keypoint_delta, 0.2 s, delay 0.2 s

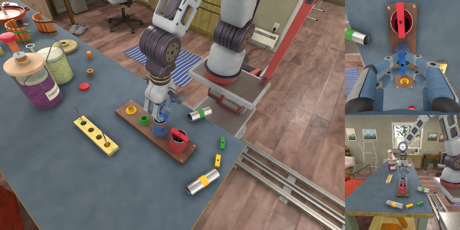R -11 490 417, 1 100 1, -65 2 -76, 11, tips 18 -14 146, 18 13 146, -18 14 146, -18 -13 147. Camera 623, 5 77 64, 100 -6 0

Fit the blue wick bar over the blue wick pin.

R501510499491500493505500510t500508497i500488495m500488495r500513495
